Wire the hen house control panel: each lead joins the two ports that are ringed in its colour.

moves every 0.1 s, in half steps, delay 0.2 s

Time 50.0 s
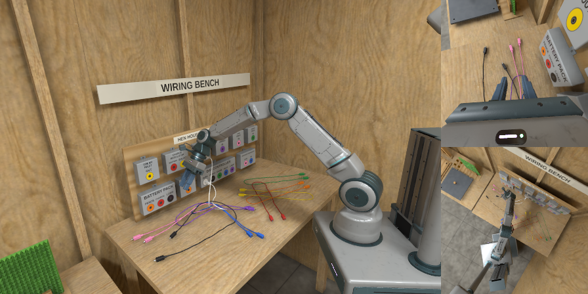C518 R451619485455582465439500579030e555534477

R461562427500448500500
R468580438500458500500
R479590456500470500500
R488592476500484500500e462562497
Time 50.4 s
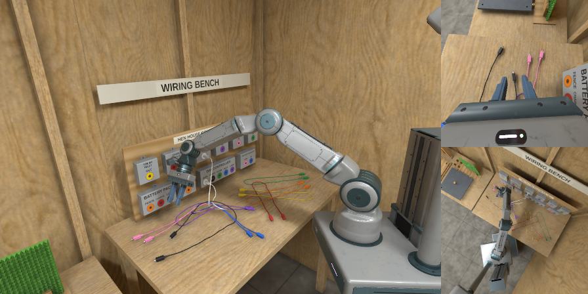C518 R442632468472582450413500549030e539553478

R494578491500492500500
R499558496
R500534500
R500516502500502502500
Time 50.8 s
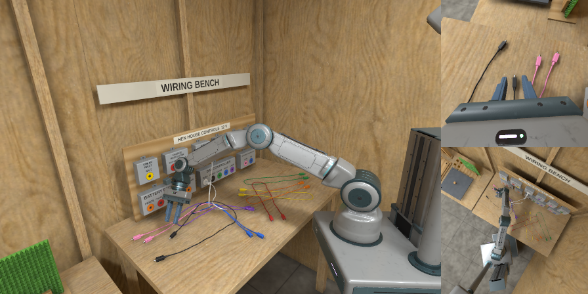C518 R441648464477582448409501541030e533563478

hold
hold
hold
hold
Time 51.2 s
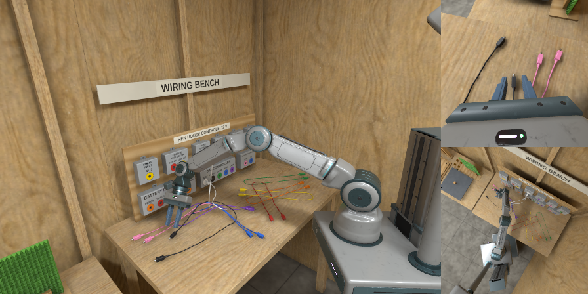C518 R441650465476582448409500542030e533564478

R502504501
R502508501501502498500
R503512503503504497500
R502510501
R502510501504504499500
R503510503
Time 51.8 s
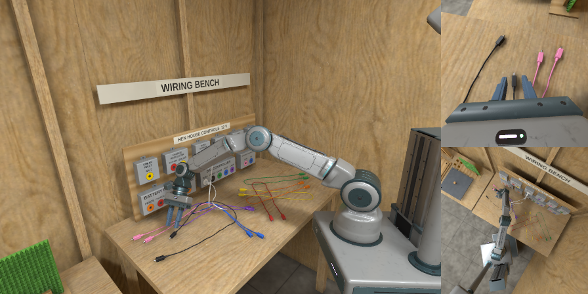C518 R441651465476583450410500543030e533564478

R502512501504504499500
R503512503
R502510501503504497500
R503512503
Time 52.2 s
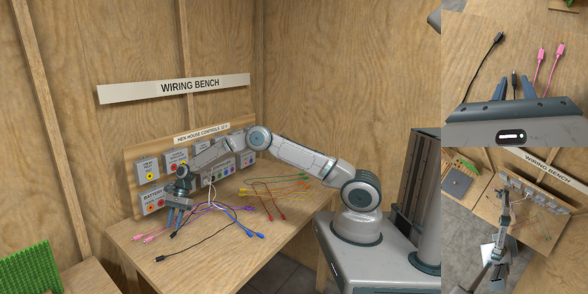C518 R442654465475584452411500545030e533563477

R502510501
R502510501
R500508500
R500510498
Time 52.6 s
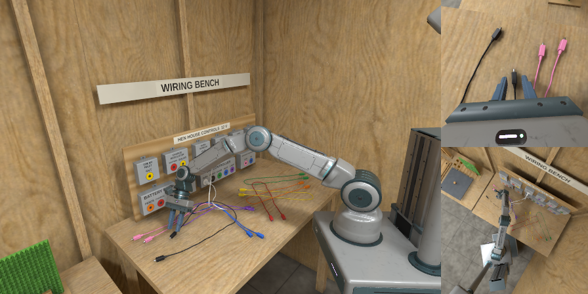C518 R442656466476585453412500547030e532564477

R500510500
R500510500
R500508500
R500508500
